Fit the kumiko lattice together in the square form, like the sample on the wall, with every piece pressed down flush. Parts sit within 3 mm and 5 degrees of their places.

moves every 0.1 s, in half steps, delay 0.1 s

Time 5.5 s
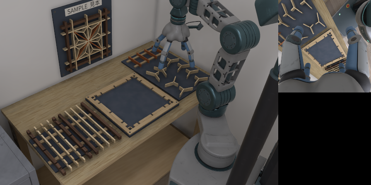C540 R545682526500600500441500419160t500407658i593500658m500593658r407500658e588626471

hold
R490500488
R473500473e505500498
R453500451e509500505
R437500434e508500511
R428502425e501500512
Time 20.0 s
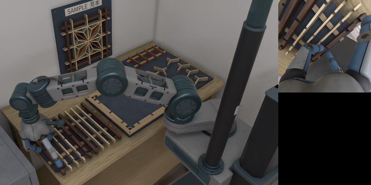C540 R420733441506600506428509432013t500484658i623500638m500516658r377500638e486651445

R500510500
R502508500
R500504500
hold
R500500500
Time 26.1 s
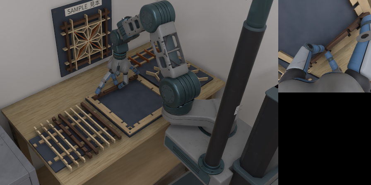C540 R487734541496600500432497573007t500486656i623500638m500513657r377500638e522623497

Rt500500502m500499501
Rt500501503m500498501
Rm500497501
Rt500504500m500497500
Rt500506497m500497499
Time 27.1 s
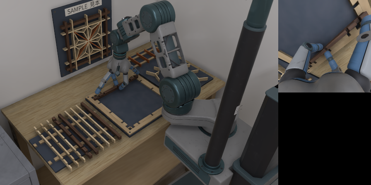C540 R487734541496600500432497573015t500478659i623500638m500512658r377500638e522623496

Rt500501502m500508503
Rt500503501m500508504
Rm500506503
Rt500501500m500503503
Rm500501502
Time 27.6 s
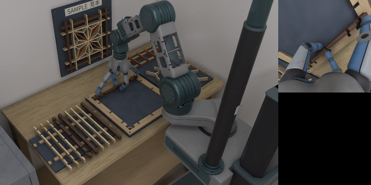C540 R487734541496600500432497573019t500477661i623500638m500514658r377500638e522623496

Rm500500502
hold
Rm500502502
Rm500504502
R500492498m500505501
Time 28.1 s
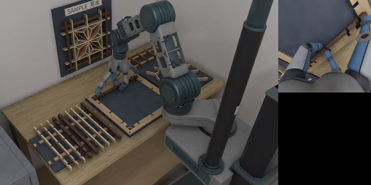C540 R487734541496600501432497573016t500477661i623500638m500512659r377500638e522623496

R500470498498498498500m500507501
R491452484500488498500t500501500m500503500
R473448457500476498500t500503498m500500498
R455462431498466498500t500503498m500498498
R446480417498460498500t500503498
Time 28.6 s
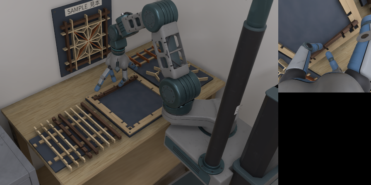C540 R484726537497600500426498567020t500478660i623500638m500517660r377500638e524620491

R445494411498458498500t500502499m500499499
R443500409498456498500t500501499
R441500408498456498500t500501499
R443500409500458498500
R443500409500458498500e472510452
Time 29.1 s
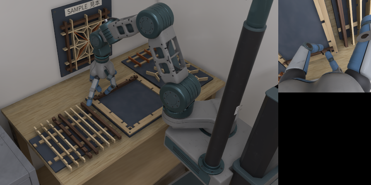C540 R469723514500600499406500534015t500482658i623500638m500515658r377500638e519619479

R443500409500458498500
R443500409500458498500
R443500411500458498500
R443500409500458498500
R443500409500458500500
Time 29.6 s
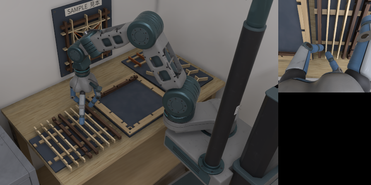C540 R454723490502600500400502495014t500482657i623500638m500515658r377500638e511622468

R443500409500458500500
R443500409500458498500
R443500409500456498500
R443502409502456500500
R445504411502460500500
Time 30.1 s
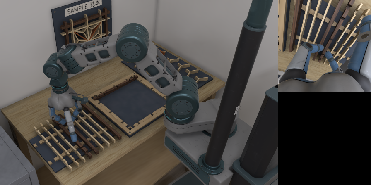C540 R438723465504600502410505457014t500482657i623500638m500515658r377500638e501628458

R446512413500462500500
R457524433500468500500
R478536466500482500500
R494532491500492502500
R498516500
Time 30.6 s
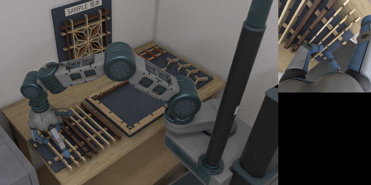C540 R427728447505600504427506432014t500482657i623500638m500515658r377500638e492639448

hold
hold
R502500502
hold
Rt500504500m500498500
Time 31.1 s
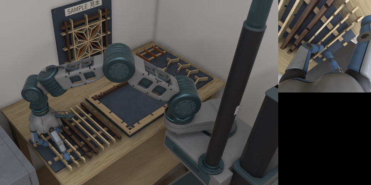C540 R427730447503600504428505431014t500482657i623500638m500515658r377500638e492639448

hold
hold
hold
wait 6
R500502500
R498506498
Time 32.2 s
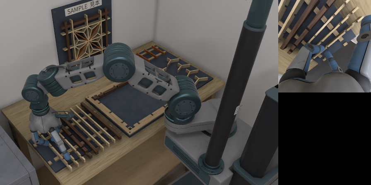C540 R427730447503600504428505431008t500486657i623500638m500514658r377500638e492639449

R498508498
R498510498
R498510498
R498512500
R500512500
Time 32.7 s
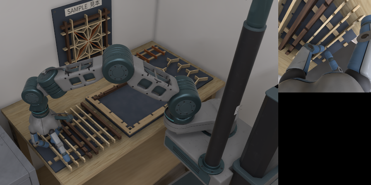C540 R426732446504600504428505431008t500486657i623500638m500514658r377500638e491641448

R502510500
R502510500
R500510500
R500508500
R500504500
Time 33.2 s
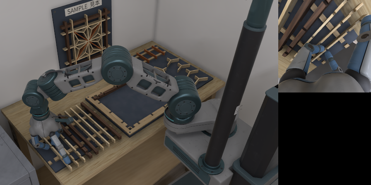C540 R426735446504600504428505431008t500486657i623500638m500514658r377500638e490642448

hold
hold
Rt500504500i503500498m500496500r497500498
hold
Rt500504500
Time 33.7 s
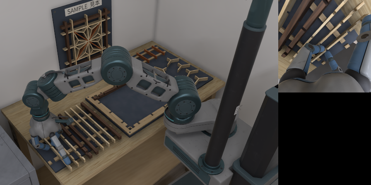C540 R426736446503600504428505431005t500488658i626500636m500512658r374500636e490642448

R500500500500502498500t500503500m500497499
Rt500504499i502500498m500495498r498500498
R500502500500500500500t500505498m500493497
Rt500506497m500492496
Ri501500498m500491495r499500498
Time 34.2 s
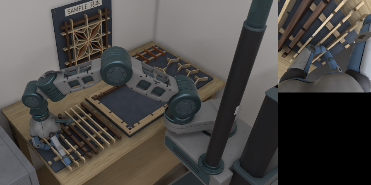C540 R426736446504600504427506432002t500490658i628500634m500511658r372500634e490643448

Rt500507496i501500499m500490495r499500499
hold
hold
R500486500e505496493
R500468500500502500500
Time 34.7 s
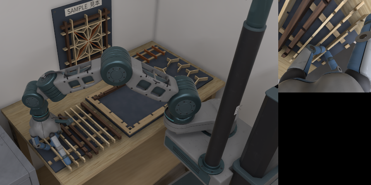C540 R426736446504600504427506432001t500490658i629500633m500511658r371500633e490642448

R503448505500508500500
R511440516500516500500
R531448544498528502500
R551466568498536502500
R560484584498540500500
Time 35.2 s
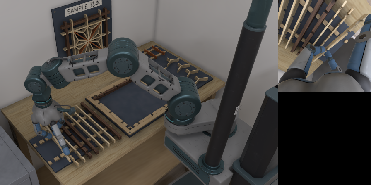C540 R430723452503600503418504443001t500491658i629500633m500511658r371500633e495635450

R562494586498540500500
R562500586498540500500
R564500588500540502500
R564500586500540502500e541474530
R564498584500540500500
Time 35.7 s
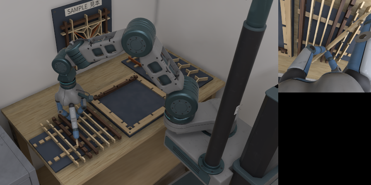C540 R447722475502600500403502477001t500491658i629500633m500511658r371500633e507624461

R564498584500540500500
R562500588500542502500
R562500586500540502500
R562500584500540500500
R562500586500540500500
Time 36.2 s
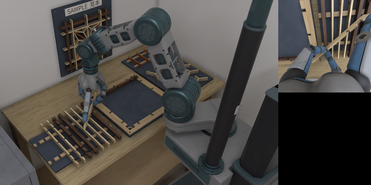C540 R464722497500600499401500514001t500491658i629500633m500511658r371500633e517618469

R564500586500540502500
R564498586502540502500
R564500585502540500500
R562500584500540500500
R560504584500540502500
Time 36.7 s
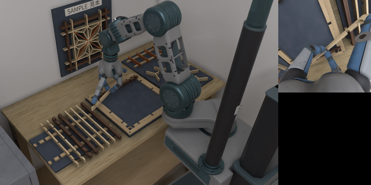C540 R481722520498600500413499550001t500491658i629500633m500511658r371500633e525616479

R555520577502538502500e509508538
R548536563502534500500
R528544535502522500500
R512544514502512500500
R500528500
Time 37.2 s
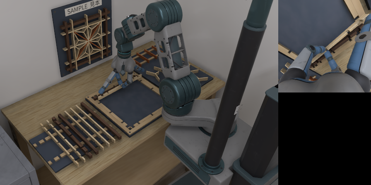C540 R492730535497600501431497572001t500491658i629500633m500511658r371500633e527618489

hold
hold
hold
hold
R502502500
R502504498
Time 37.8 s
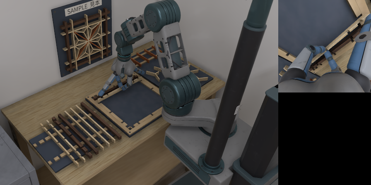C540 R492732535497600501431497573001t500491658i629500633m500511658r371500633e526619491

R503508496
R500510498502500500500
R500508500
R500506500
hold
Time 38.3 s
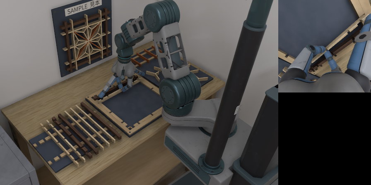C540 R492734535497600502431496573001t500491658i629500633m500511658r371500633e525619491

R500502500
hold
hold
hold
Rt500492500m500504500
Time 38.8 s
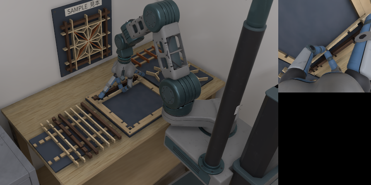C540 R492735535497600502431496573001t500491658i629500633m500511658r371500633e525620491

Rt500492499m500506500
Rt500492499
Rt500497500m500503500
Rt500502501m500499500
Rm500497500
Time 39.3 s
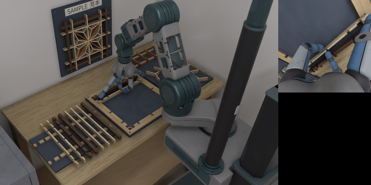C540 R492735535497600502431496573014t500482657i629500633m500515658r371500633e525620491

Rt500503500m500498500
Rt500502500
hold
hold
R500476500
R497452495498494500500
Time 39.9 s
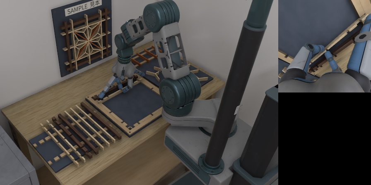C540 R492734535497600502431496573008t500486658i629500633m500513658r371500633e525620491

R481444470498480500500
R459454442498466498500
R443472421498458498500
R438488416498454498500
R436498414498454498500
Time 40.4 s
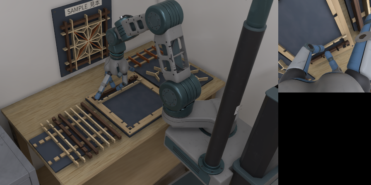C540 R483723522497600500415498553008t500486658i629500633m500513658r371500633e527616481

R435500411499454496500
R435500409501454496500
R434500411500452498500e469512458
R437500410498452498500
R437500410498454498500
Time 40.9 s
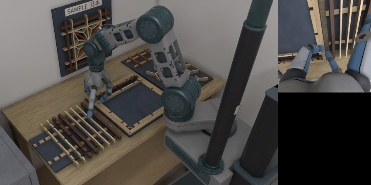C540 R466723498501600500401501512008t500486658i629500633m500513658r371500633e519617471

R436500412500454498500
R434500411500454498500
R435500409500454498500
R436500412500454498500
R436500412500452500500
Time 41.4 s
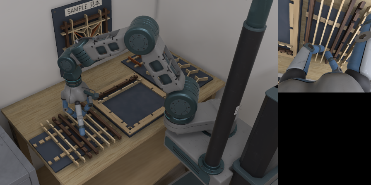C540 R448723475504600501405504469008t500486658i629500633m500513658r371500633e509622462

R434502411500452500500
R438508414502456500500
R445516421502460500500
R465530447500472500500
R484538477500486500500
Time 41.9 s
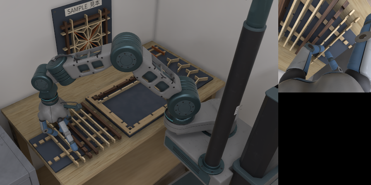C540 R433725453504600504425506434008t500486658i629500633m500513658r371500633e498632452

R494526497
hold
hold
hold
hold
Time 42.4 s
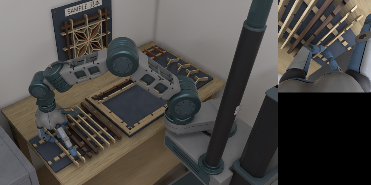C540 R431730451504600504427506432008t500486658i629500633m500513658r371500633e495635451

R502502500
R502508500500498500500
R502510500
R500510500
R500510500
R500512500
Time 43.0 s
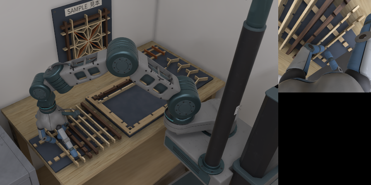C540 R432732451504600504428506431008t500486658i629500633m500513658r371500633e494636451

R500512500
R500510500
R502510500
R502510500e499504494
R500510500e499506494
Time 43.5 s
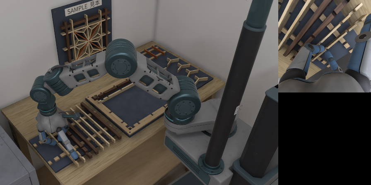C540 R432735451504600504428506431008t500486658i629500633m500513658r371500633e493637451

Re500502498
hold
hold
hold
hold
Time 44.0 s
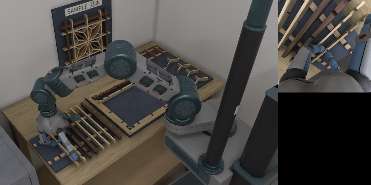C540 R432736451504600504428506431008t500486658i629500633m500513658r371500633e493638450

hold
hold
Rt500504500m500496500
hold
hold
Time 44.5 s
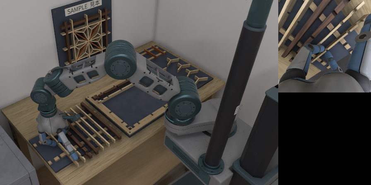C540 R432736451504600504428506431007t500487658i629500633m500513658r371500633e493637450

Rt500503500m500497499
Rt500505499m500495498
Rt500506498m500494496
Rt500506497m500492495
Rt500506496
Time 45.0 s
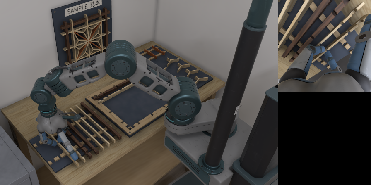C540 R432736451504600504428506431002t500490658i629500633m500511659r371500633e493637450

Rt500505495m500490494
hold
hold
hold
hold
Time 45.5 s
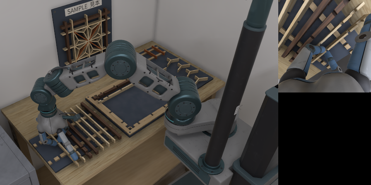C540 R432736451504600504428506431001t500490656i629500633m500510657r371500633e493637450

R500486500
R500470500498502500500
R505450505498508502500
R516440515500518500500
R538448537500530500500
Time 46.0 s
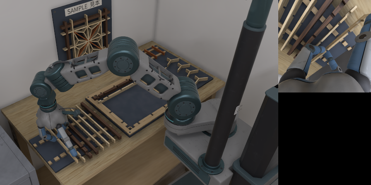C540 R432728452503600503425504434001t500490656i629500633m500510657r371500633e495635450

R563466560498540502500
R576484574498544502500
R578494575498544502500e554460526
R578500573498544500500e553468522
R579498573498544500500
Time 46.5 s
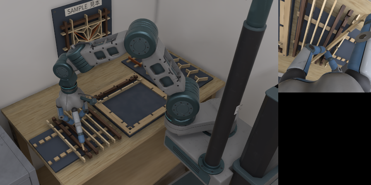C540 R449722468502600500406502466001t500490656i629500633m500510657r371500633e509622457

R580498577500546500500
R580500577500546500500
R579500573500544502500
R579500573500544502500
R578500575500544500500
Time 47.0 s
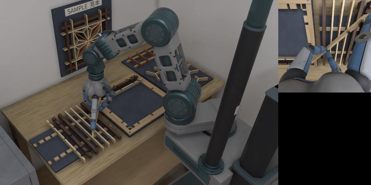C540 R471722488500600499400500507001t500490656i629500633m500510657r371500633e523615463

R578500575500544500500
R578498575500544502500
R580498575502544502500
R578500575502544500500
R577506572502544500500
